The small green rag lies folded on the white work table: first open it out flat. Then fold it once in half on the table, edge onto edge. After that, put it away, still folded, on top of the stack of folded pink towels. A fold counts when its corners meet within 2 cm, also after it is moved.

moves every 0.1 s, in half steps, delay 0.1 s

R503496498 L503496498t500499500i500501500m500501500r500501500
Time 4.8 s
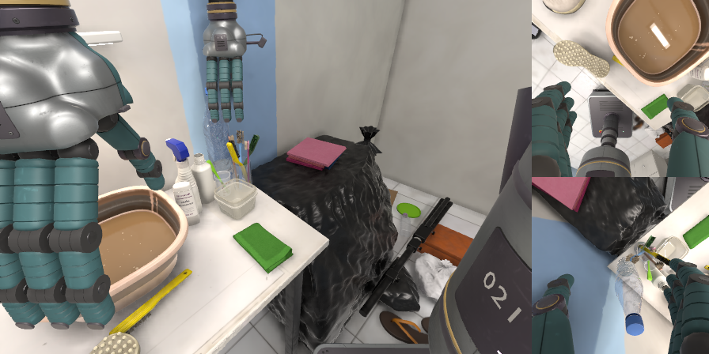C533 R469557462500600500497500400202t500381732i537616735m500616735r463616735e543401410 L447558317500600500504500600202t500620732i537383734m500383734r463383734e513395265

R503496498 L506498501500504500500t500495500i500505500m500505500r500505500
L509498503501508502500i500505500m500505500r500505500
L517500508501516502500t500495500i500505500m500505500r500505500
L526502514500526500500t500496500i500505500m500505500r500505500
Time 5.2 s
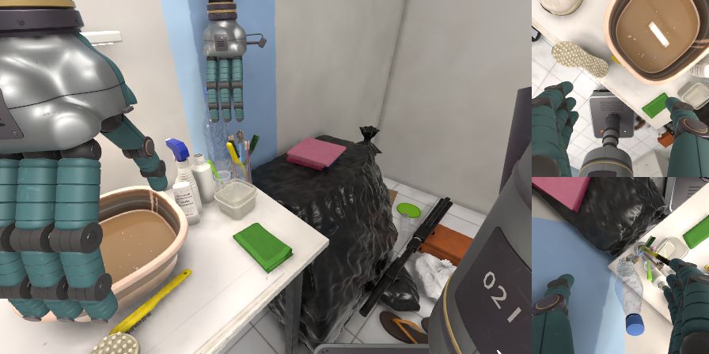C533 R470557462500600500497500400202t500381732i537616735m500616735r463616735e543401410 L447558318500600501507499600198t500615732i537388735m500388735r463388735e513395266

L532504520500532500500i500505500m500505500r500505500
L533506521500534500500t500497500i500504500m500504500r500504500
L533506521500534500500t500497500i500504500m500504500r500504500
L535506520500536500500t500497500i500504500m500504500r500504500
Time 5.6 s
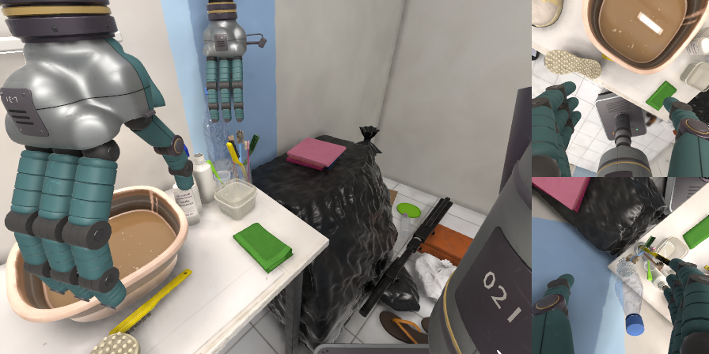C533 R470557462500600500497500400202t500381732i537616735m500616735r463616735e543401410 L454560323500600500533500594187t500610732i537395735m500395735r463395735e513395266

L536506522500536500500t500497500i500504500m500504500r500504500
L535506520500536500500t500496500i500504500m500504500r500504500
L535506520500534500500i500504500m500504500r500504500
L535506520499534498500t500496500i500504500m500504500r500504500
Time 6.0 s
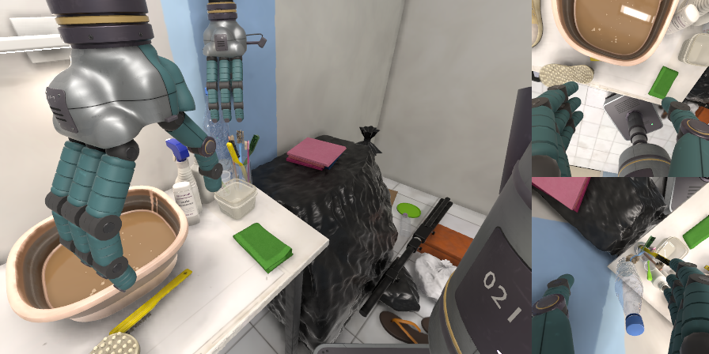C533 R470557462500600500497500400202t500381732i537616735m500616735r463616735e543401410 L460562327499600500554500584179t500607732i537399735m500399735r463399735e514394267

L533504521499534498500t500492500i500504500m500504500r500504500
L534504523502536499500t500496500i500504500m500504500r500504500e488514500
L536506522502536499500t500492500i500504500m500504500r500504500e488512500
L535506520502534499500t500498500i500504500m500504500r500504500e489512505
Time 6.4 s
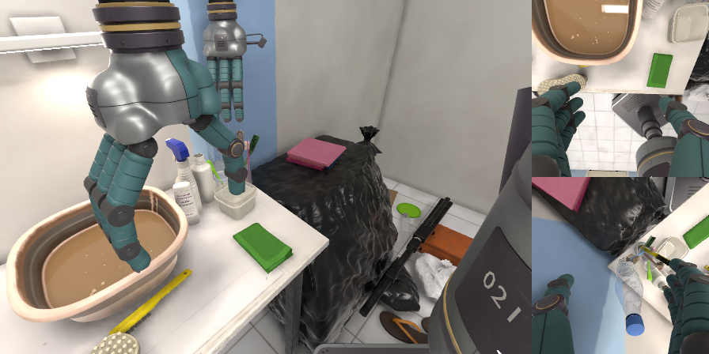C533 R470557462500600500497500400202t500381732i537616735m500616735r463616735e543401410 L468564333500600500576500565167t500600733i537405735m500405735r463405735e513395269

L533504521500534500500t500493500i500504500m500504500r500504500e491512508
L533506521500536500500t500498499i500504500m500504500r500504500e491514508
L535508520499536498500t500493499i500504500m500504500r500504500
L536506522501534497500t500498499i500504500m500504500r500504500
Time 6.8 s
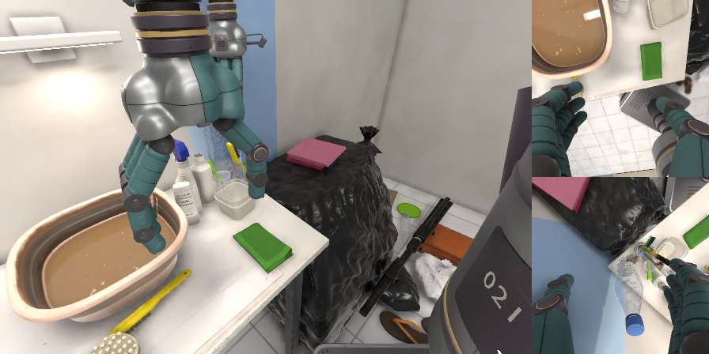C533 R470557462500600500497500400202t500381732i537616735m500616735r463616735e543401410 L473565337499600500589501546158t500595732i537409735m500409735r463409735e513396270

L535506520502534499500t500493500i500504500m500504500r500504500
L535506520502534499500t500498500i500504500m500504500r500504500
L533506517500536500500t500493500i500504500m500504500r500504500
L527508516500536500500t500498500i500504500m500504500r500504500
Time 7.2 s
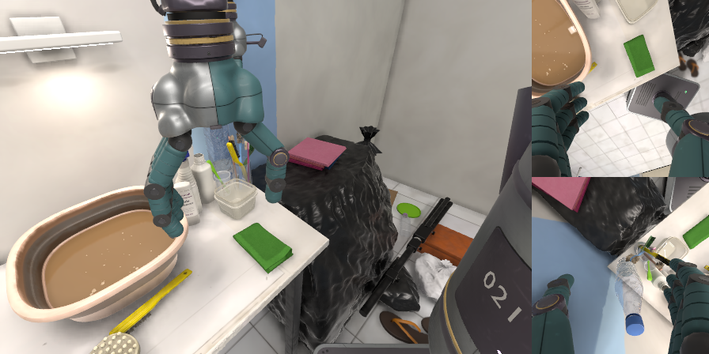C533 R470557462500600500497500400202t500381732i537616735m500616735r463616735e543401410 L480567341500600500598500522148t500590732i537413735m500413735r463413735e513398271

L523512513500536500500t500493500i500505500m500505500r500505500
L517516508502534499500t500493500i500505500m500505500r500505500
L513516506502534499500t500491500i500505500m500505500r500505500
L512516504500534500500t500493500i500505500m500505500r500505500
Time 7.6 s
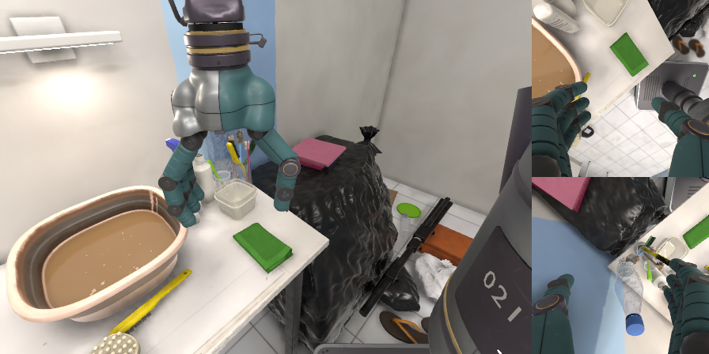C533 R470557462500600500497500400202t500381732i537616735m500616735r463616735e543401410 L484571344500600500600500493135t500582732i537419735m500419735r463419735e510401273

L513516506500536500500t500493500i500505500m500505500r500505500
L513516506500536500500i500505500m500505500r500505500
L511516505500534500500t500494500i500505500m500505500r500505500
L509516503500534500500t500501500i500505500m500505500r500505500e477530498
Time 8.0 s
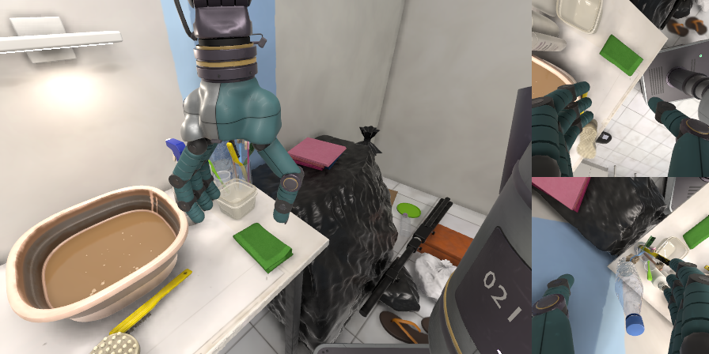C533 R470557462500600500497500400202t500381732i537616735m500616735r463616735e543401410 L486575346499600500594500467123t500576732i537425735m500425735r463425735e508404274

L512516504500534500500t500496500i500505500m500505500r500505500e476530497
L512518504502536499500t500499500i500505500m500505500r500505500e479528502
L512516507502536499500t500493500i500505500m500505500r500505500e484526505
L511516505500536500500t500496500i500505500m500505500r500505500e483528504
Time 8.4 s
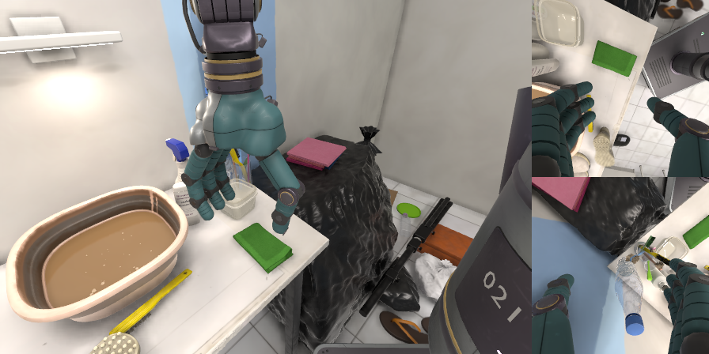C533 R470557462500600500497500400202t500381732i537616735m500616735r463616735e543401410 L488579347500600500583500444115t500574732i537430735m500430735r463430735e504409273

L512516504500534500500t500491500i500505500m500505500r500505500
L512516504500534500500t500495500i500505500m500505500r500505500
L512516507500534500500t500496500i500505500m500505500r500505500
L512518507501536502500t500495500i500505500m500505500r500505500
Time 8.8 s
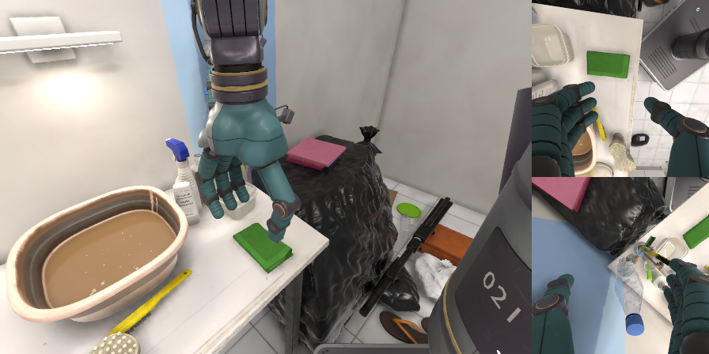C533 R470557462500600500497500400202t500381732i537616735m500616735r463616735e543401410 L490583349500600500568500427103t500567732i537435735m500435735r463435735e502412274

L512518504501536502500i500505500m500505500r500505500
L512516504500536500500t500495500i500505500m500505500r500505500
L512516504500534500500t500495500i500505500m500505500r500505500
L511516505502534499500t500495500i500505500m500505500r500505500
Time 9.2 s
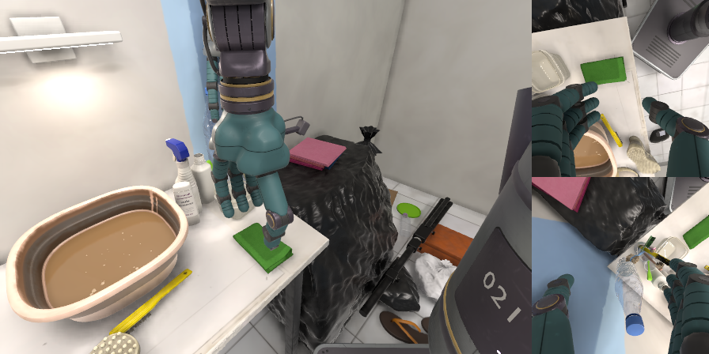C533 R470557462500600500497500400202t500381732i537616735m500616735r463616735e543401410 L492587350500600499547500412094t500563732i537441735m500441735r463441735e500416275

L511516505502536499500t500495500i500505500m500505500r500505500
L511516505500536500500t500495500i500505500m500505500r500505500
L512518504501534502500t500495500i500505500m500505500r500505500
L513516506501534502500t500494500i500505500m500505500r500505500
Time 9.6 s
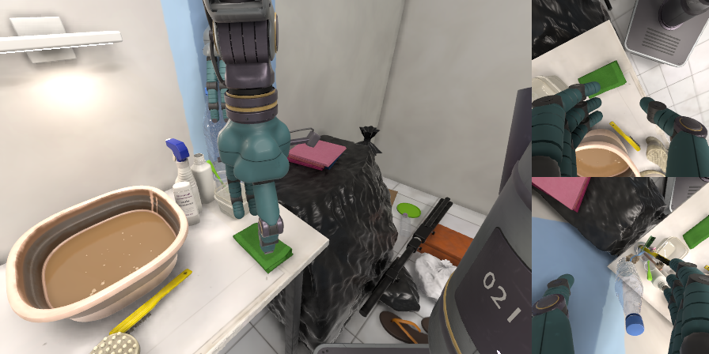C533 R470557462500600500497500400202t500381732i537616735m500616735r463616735e543401410 L494591351500600499522499403083t500557732i537446735m500446735r463446735e498421275

L512516504501536502500t500495500i500505500m500505500r500505500e485530503
L511516505500536500500t500495500i500505500m500505500r500505500e483536504
L509518503500534500500t500495500i500505500m500505500r500505500
L512516507502534499500t500495500i500505500m500505500r500505500
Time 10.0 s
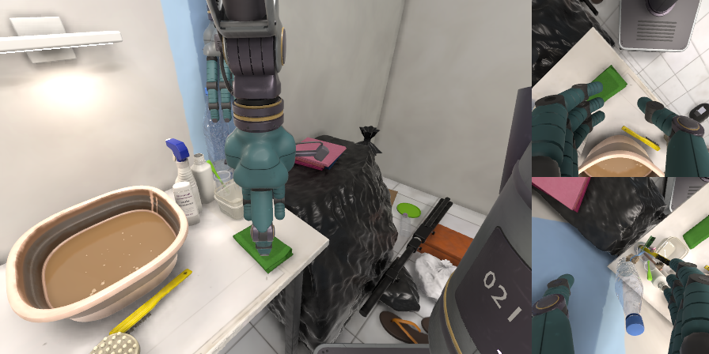C533 R470557462500600500497500400202t500381732i537616735m500616735r463616735e543401410 L496596353500600499494499400070t500551732i537453735m500453735r463453735e495427276

L513516506500536500500t500494500i500505500m500505500r500505500
L512516504501536502500t500494500i500505500m500505500r500505500
L512516504501536502500t500494500i500505500m500505500r500505500
L512518504500534500500t500494500i500505500m500505500r500505500
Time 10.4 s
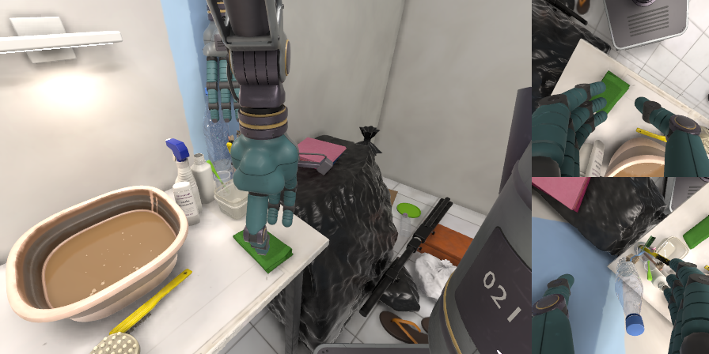C533 R470557462500600500497500400202t500381732i537616735m500616735r463616735e543401410 L498599354500600500471500404060t500546732i537458735m500458735r463458735e494430278

L511516505500534500500t500494500i500505500m500505500r500505500
L511516505502536499500t500494500i500505500m500505500r500505500
L513516506503536501500t500494500i500505500m500505500r500505500
L512516504501536502500t500494500i500505500m500505500r500505500
